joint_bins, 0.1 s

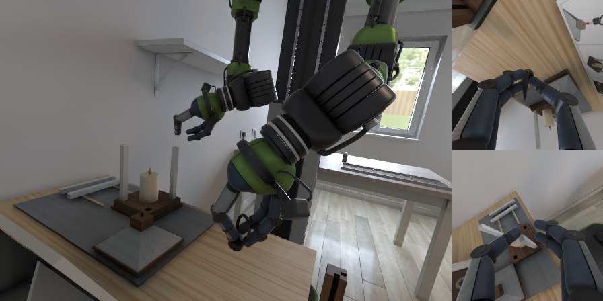R joints -33 -3 96 -69 -96 -142, 411 -212 228, -18 -73 -66, -89 40 -21, 21, tips 0 -20 146, 12 19 147, -12 19 147. L joints -7 26 54 43 -60 131, 621 58 129, -17 -23 -96, 69 -72 4, 5, tips 0 10 145, 12 -12 148, -12 -11 147. Torso joints 813. Base. Camera 907 157 314, -88 -42 -20, -45 89 11

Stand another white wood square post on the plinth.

134 124 136 132 130 137 43 128 128 128 128 128 128 128 128 128 128 128 128 128 128 128 0 128 128 128 128 128 128 128 128 128 128 128 128 128
